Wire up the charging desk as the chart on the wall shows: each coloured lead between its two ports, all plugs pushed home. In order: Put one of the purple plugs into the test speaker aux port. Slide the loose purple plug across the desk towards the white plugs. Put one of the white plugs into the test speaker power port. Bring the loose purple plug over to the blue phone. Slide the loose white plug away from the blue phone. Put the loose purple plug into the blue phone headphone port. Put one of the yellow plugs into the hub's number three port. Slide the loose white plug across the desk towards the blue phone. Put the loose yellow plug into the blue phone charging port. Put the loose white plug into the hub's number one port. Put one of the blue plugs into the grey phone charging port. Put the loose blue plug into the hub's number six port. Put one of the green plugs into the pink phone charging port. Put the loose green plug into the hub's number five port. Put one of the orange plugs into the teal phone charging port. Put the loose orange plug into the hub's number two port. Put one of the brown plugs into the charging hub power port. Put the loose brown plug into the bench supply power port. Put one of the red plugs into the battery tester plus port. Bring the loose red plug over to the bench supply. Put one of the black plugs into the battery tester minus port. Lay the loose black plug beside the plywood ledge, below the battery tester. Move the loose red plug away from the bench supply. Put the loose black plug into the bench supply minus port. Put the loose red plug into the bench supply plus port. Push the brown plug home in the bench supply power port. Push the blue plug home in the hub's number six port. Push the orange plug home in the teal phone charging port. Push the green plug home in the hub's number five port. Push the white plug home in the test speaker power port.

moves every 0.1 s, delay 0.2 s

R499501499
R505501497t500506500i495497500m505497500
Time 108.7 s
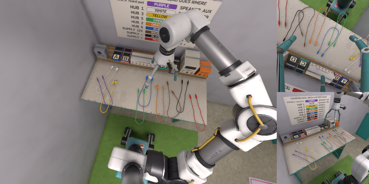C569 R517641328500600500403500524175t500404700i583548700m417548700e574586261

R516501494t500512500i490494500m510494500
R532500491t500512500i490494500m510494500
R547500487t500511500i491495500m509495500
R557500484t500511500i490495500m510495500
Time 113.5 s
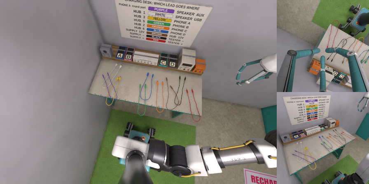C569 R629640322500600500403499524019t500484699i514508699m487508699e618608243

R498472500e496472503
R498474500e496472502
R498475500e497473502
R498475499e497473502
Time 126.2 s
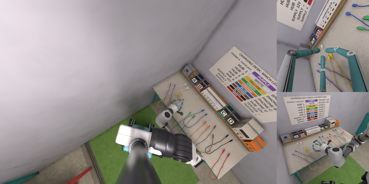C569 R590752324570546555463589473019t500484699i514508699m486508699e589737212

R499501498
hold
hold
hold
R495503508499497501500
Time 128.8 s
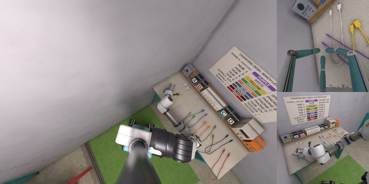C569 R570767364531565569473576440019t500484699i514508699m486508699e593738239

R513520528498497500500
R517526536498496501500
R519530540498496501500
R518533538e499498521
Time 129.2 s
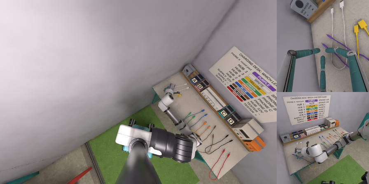C569 R573772372529567568475574438019t500484699i514508699m486508699e594737243

R513532527e495501515
R507529516e494503507
R502521506e496502502
R500514502t500503500i498499500m502499500e499501500
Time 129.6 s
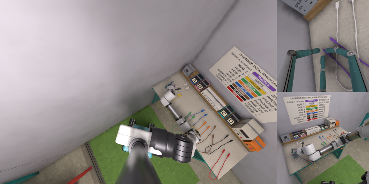C569 R578783382527568568475573436019t500484699i514508699m486508699e592737249

R499507500t500505500i496498500m504498500e500500499
R499505499t500505500
R499504499499500500500t500505500i496500501m504499501
R499504499t500502500i498501500m502501500
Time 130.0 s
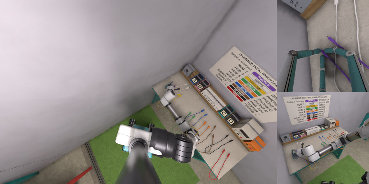C569 R579786383527568569476574437010t500488699i510504699m490504699e592738249

Rt500503499i496500499m505500499
R499503500m504500498
R499498499t500504499i494499499m506499499
R499493499
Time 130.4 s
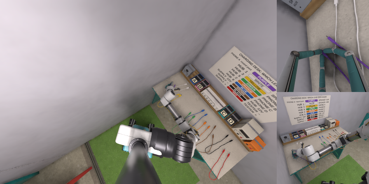C569 R579786383527568568475573436005t500492699i509502699m491502699e592738249

R499488499
R499484499t500501500i494498498m506498498
R499488499i493498498
hold
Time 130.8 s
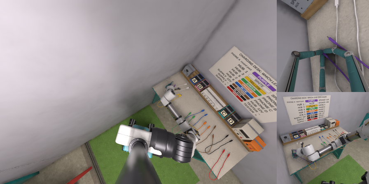C569 R578783383527568568476573436004t500494699i509503699m491503699e592737249

R499498500m506499498
Ri494499498
hold
hold
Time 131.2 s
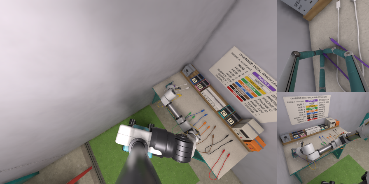C569 R579781383527568568475573436003t500494699i509503699m491503699e593736250

R502500502500501500500
R506500506500503500500
R510500510500507500500t500500499m507499498
R512499512500511500500
R514499512500514500500
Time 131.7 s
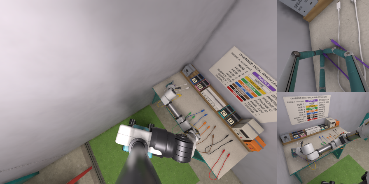C569 R580781384528569567473573437003t500494699i509503699m491503699e592737252

R515498511500516500500t500501500i495499498m505499498
R515499510500516500500
R516498509500516500500
R516499508500516500500
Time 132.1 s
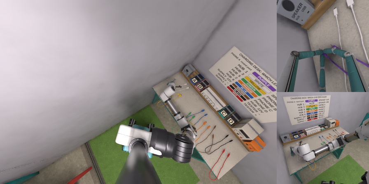C569 R586781388539569561463573442004t500494698i509503699m491503699e587738258

R517498507500516500500
R518498506500516500500
R517499505500516500500
R517499504500516499500
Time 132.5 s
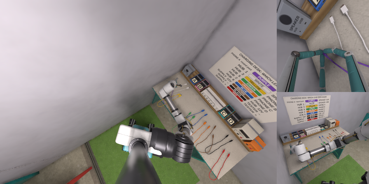C569 R593780390549569553453572450004t500494698i509503699m491503699e582739265

R517499503500516499500
R518498503500516500500
R519498502500516500500
R519497503500515500500
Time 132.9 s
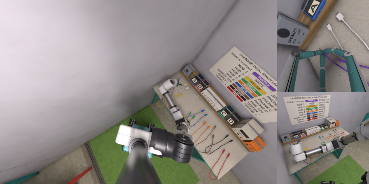C569 R600780391558569543444573459004t500494698i509503699m491503699e577739271

R519498502499513500500
R518498501500509500500
R515499500500505500500t500501500
R510499499
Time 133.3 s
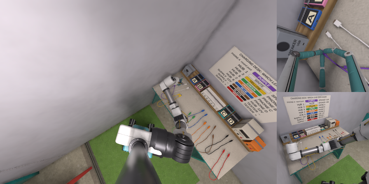C569 R607779391564569533439572468004t500494698i509503699m491503699e575737277

hold
hold
hold
hold
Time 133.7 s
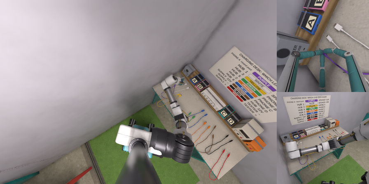C569 R610779391565569532438572469003t500494698i509503699m491503699e575736278

R503496499
R507493499
R513488499500499501500
R518485500499498501500
R525486505499497502500e514492503
R530489509499496502500e514489506
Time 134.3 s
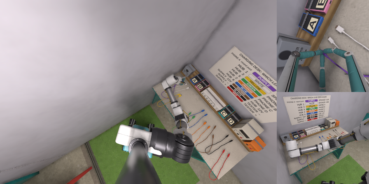C569 R613776391564569533438572469003t500494698i509503699m491503699e578735277

R530495513499496502500
R527497514499497501500
R521500512499498501500
R516501509
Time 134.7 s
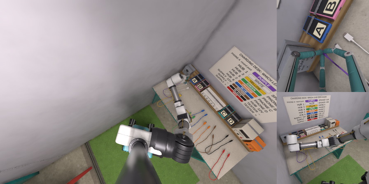C569 R622773394561571534438570465003t500494698i509503699m491503699e582732280

R508503504
R502506500i494500498
R497507498
R496508498i495500499
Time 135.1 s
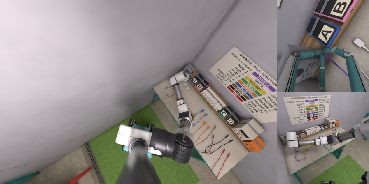C569 R627774397560572534438569464003t500494698i509503699m491503699e583730281

R498505499498500504500
R500501500496500508500
R501499500494500512500m506500499
R501499501493500512500i496499499m504500499
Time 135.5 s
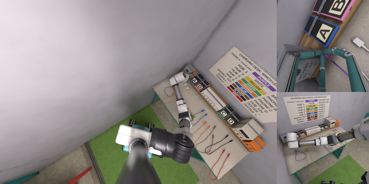C569 R627776397559574534436568463003t500494698i509503699m491503699e583730282

R500500501494500509500i499500500m501500500
R499502500t500499500i500501500m499500500
R498503499i501501500m499501500
R497504498t500501500i500501500m500501500
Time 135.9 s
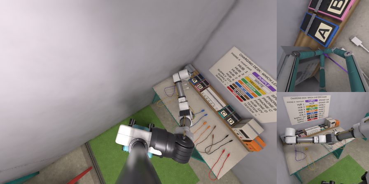C569 R627776397549582528429557459004t500494698i509503699m491503699e583727286

R497504498t500499500i500501500m499501500
R497504498t500497500i503502500m497502500
R497506497502499496500i503503500
R497506497505498491500
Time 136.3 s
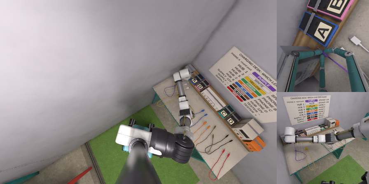C569 R626776397549583528428556459008t500491699i510504699m490503699e583727286

R497507497507498488500i500500499m500500499
R497507497508498487500i499499500m501500500
R498506498
R499504498503499495500
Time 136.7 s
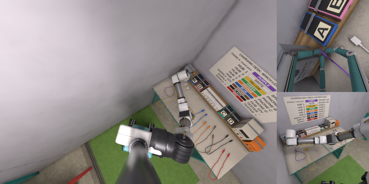C569 R626777397555576533434564461013t500488699i512506699m488505699e583730282

R499503499t500502500
hold
Rt500503500
Rt500503499
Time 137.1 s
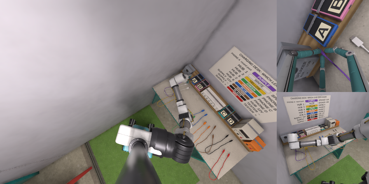C569 R626777397560572536439570463012t500488699i512505699m488505699e583731280

R499503499502500496500t500499500i495499500m505499500
R498505498506498490500
R496506497510497485500t500498501i495498500m505499500
R496506496512496482500i499499500m501500500
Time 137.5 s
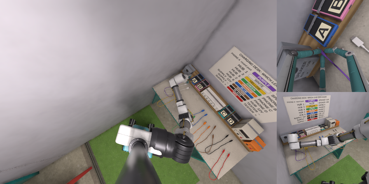C569 R626777397562569538442573464010t500487699i509505700m491505700e583732278

R496506496513496481500t500505498i494496497m506496497
R496505497513496480500t500511496i489492494m512493494
R496505497514495480500t500514495i485489493m516490493
R495505497514495480500
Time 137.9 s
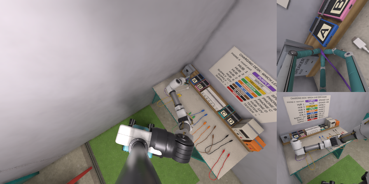C569 R626778396573549549460587473006t500488698i506505699m493504699e583736271

R496505497511495484500i487489494m514491494
R496504498507497490500
R492500496
R482497491m513491494
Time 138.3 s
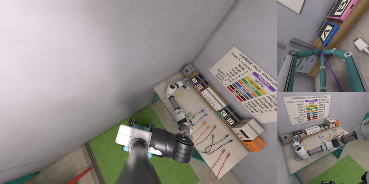C569 R625778396577527557478596484003t500489698i506503698m494503698e583737268

R470492494
R460486506
R457482525501500499500
R459479541
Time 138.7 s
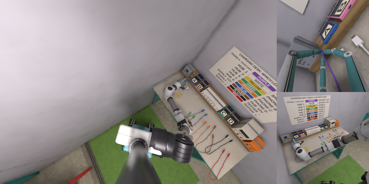C569 R617776395577526558479597484003t500489698i506503698m494503698e580739267

R467488542
R477502531500500499500i488490494m512491494
R488512516
R495511506
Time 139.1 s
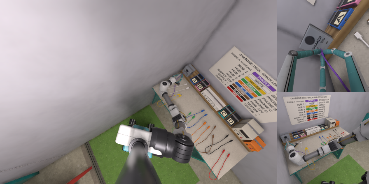C569 R606771407578525558480597485003t500489698i506503698m494503698e571737279

hold
hold
hold
Ri489489494
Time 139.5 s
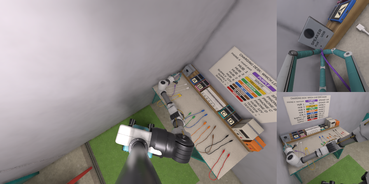C569 R605774409578525558481597485003t500489698i506503698m494503698e569737282

hold
hold
R505502501m511491495
R509504503501500500500
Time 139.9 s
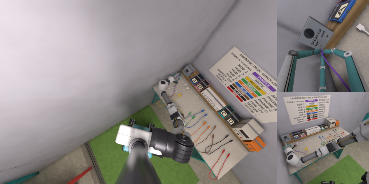C569 R605774409578525558480597485003t500488698i506502698m495503698e569737281

R509504503
Rm510490495
hold
R499500499
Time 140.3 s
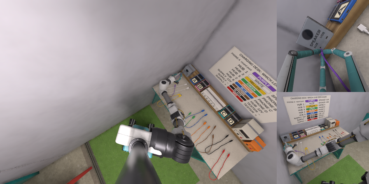C569 R608775410578524558480597486003t500488698i506502698m495503698e569736282

hold
Rt500513495i490489495m509490495
hold
hold
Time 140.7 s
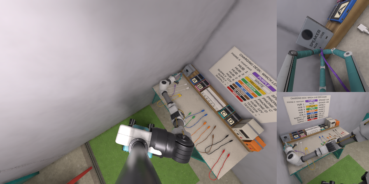C569 R608775410578524558480597486003t500488698i506502698m495502698e569736282

hold
hold
hold
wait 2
Ri492490495m508490495
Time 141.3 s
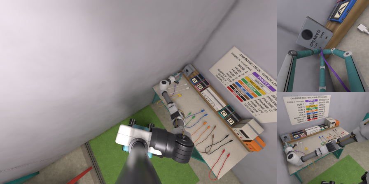C569 R608775410578524558480597486003t500487698i505502698m495502698e569736282

hold
hold
hold
Rt500514495i492490496m507490496
hold
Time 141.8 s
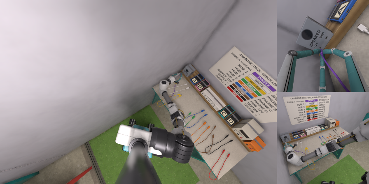C569 R608775410578524558480597486003t500487698i506502698m495502698e569736282

hold
hold
hold
hold
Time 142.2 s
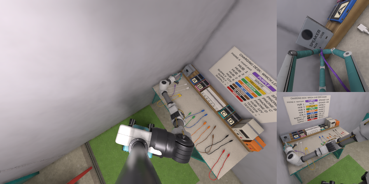C569 R608775410578524558480597486004t500487698i506502698m494501698e569736282

hold
hold
hold
Rt500515494m506490496
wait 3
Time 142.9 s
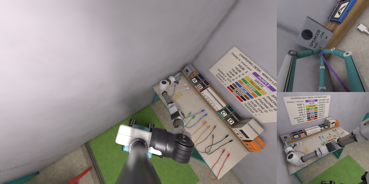C569 R608775410578524558480597486004t500488698i506502699m493501698e569736282

Ri491489495m509492496
Rm510494496
hold
hold
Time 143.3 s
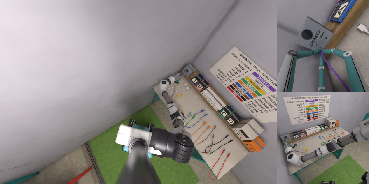C569 R608775410578524558480597486004t500488698i506502699m492500698e569736282

hold
Ri491488494m511494495
hold
hold
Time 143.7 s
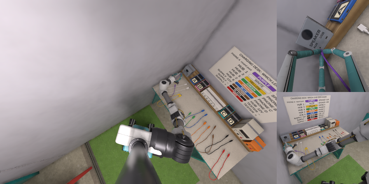C569 R608775410578524558480597486004t500489697i507502699m492500698e569736282

hold
R501501500501500498500i489488494m510493496
R502501500502499497500
hold
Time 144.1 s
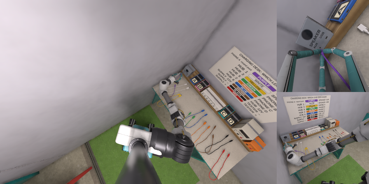C569 R608775410578524558481597486004t500489697i508502699m493501698e569736282

hold
hold
hold
hold
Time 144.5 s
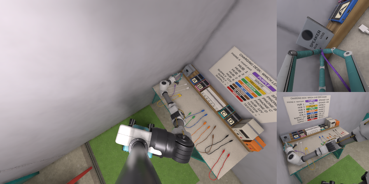C569 R609775410578521559483598487004t500489697i508502699m493501699e570736282

Rt500513496i488488494m511494496
Rt500515494i485486492m514492494
R499500500499501500500t500517494i483485491m516491493
R500499500499501501500
R500499501499501501500i482485490m516490492
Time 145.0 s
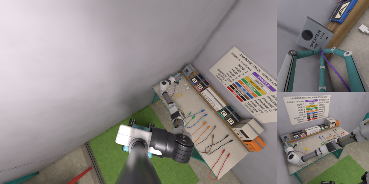C569 R609775410578522559483598487004t500489697i508502699m494501699e569736283

R501499501
R501500502
R501500502
R501500504
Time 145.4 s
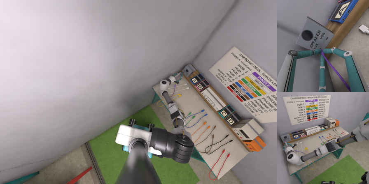C569 R609775410578523558482597486003t500489697i508502699m494501699e569735283

R501500504
R501500504
hold
hold
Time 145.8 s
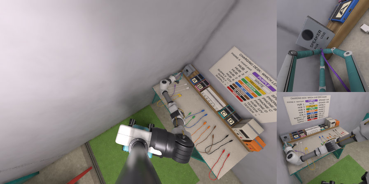C569 R610775412578523558482597486003t500489697i507502699m494501699e569735285

hold
R503500502i481485490m518491492
R505500503
R507500503i480484489m518490491
R507500503
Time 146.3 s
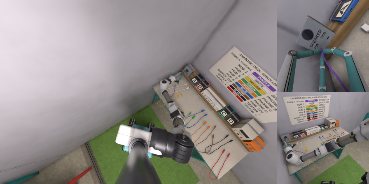C569 R610775412578523558482597486003t500490697i507502699m494502699e569735285

hold
R505500502
hold
hold
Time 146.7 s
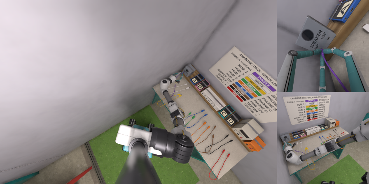C569 R611775413578523558482597486003t500490697i507502698m494502698e570734286

hold
R506500502t501518493i478483488m521489490
R507500503t501518493
R509500503t501518493
R509500504t501517494m521488489
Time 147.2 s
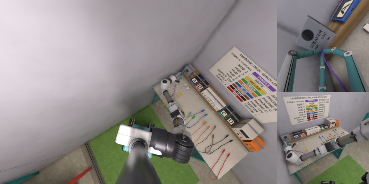C569 R612775413578523558482597486003t500491696i507503698m495503698e570734286

hold
hold
R508500503
Ri476483488m520487490
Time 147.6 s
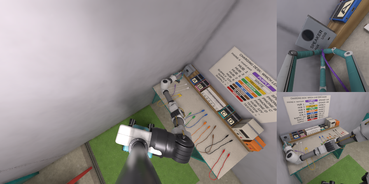C569 R613775414578523558482597486002t500491696i508503699m495503698e570734286

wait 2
R509500503t501519493i471481484m525484487
R510500503t501520492i469480483m526484486
R511500503t501520493
Ri469483484m528484484
Ri469483483
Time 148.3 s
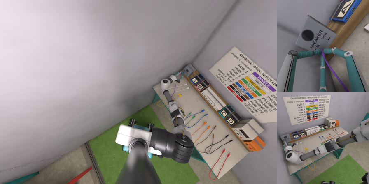C569 R614775414578523558482597486002t500491696i508503699m495503698e571734287

Rm528483484
hold
hold
R505501499t500510497i485489493m514491493
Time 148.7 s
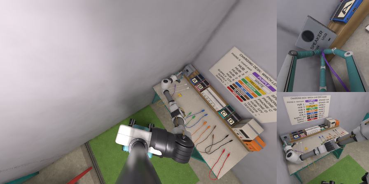C569 R614775414578523558482597486002t500492696i506505699m495503698e571734287

R502501497t500499500i501498500m500500501
R499501496i502499500m499500500
R495501494t500499500i503499500m499501500
R487500490t500499500i502500500
